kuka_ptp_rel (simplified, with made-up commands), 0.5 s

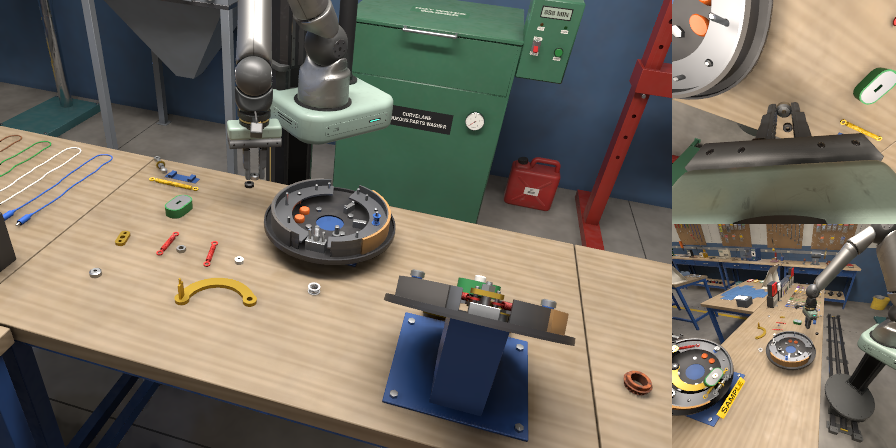R joints 82 31 33 118 -28 38 -10, 295 -361 885, 0 -1 -100, -36 -93 1, 20. Torso joints 511. Base. Camera 1275 -892 1507, -65 51 -56, 58 81 7

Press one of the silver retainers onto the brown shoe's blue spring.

PTP_REL {A1 -13.92, A2 0.30, A3 1.06, A4 -7.06, A5 2.63, A6 6.57, A7 10.80}
GRIP(0.0)
